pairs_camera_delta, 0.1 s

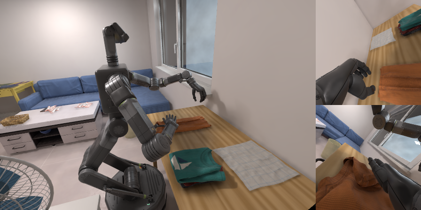R 87 176 1116, 9 63 77, 0 -77 64, 30, tips 56 104 75, 27 144 96, 4 154 101, -18 145 97, -40 123 85. L 317 -38 1120, 14 94 31, -65 -15 74, 34, tips 15 -22 124, 21 -71 125, 4 -71 125, -13 -71 122, -28 -74 110. Base. Camera 1362, -7 -92 -39

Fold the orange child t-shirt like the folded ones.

R: position x=-1 y=-17 z=-7 rotation rx=+0.0 ry=-0.1 rz=+0.1 thumb thumb_x=+0 thumb_y=+0 thumb_z=+0 index index_x=+0 index_y=-1 index_z=+1 middle middle_x=+0 middle_y=+1 middle_z=+0 ring ring_x=+0 ring_y=+0 ring_z=+0 little little_x=+0 little_y=+0 little_z=+0 | L: position x=-1 y=-17 z=-6 rotation rx=+0.1 ry=-0.1 rz=+0.0 grip=+1 thumb thumb_x=+0 thumb_y=+0 thumb_z=+0 index index_x=+0 index_y=-1 index_z=+0 middle middle_x=+0 middle_y=+0 middle_z=+0 ring ring_x=+0 ring_y=+1 ring_z=+0 little little_x=+0 little_y=+0 little_z=+0 | base forward=+0 left=+0 turn_left=+0.0
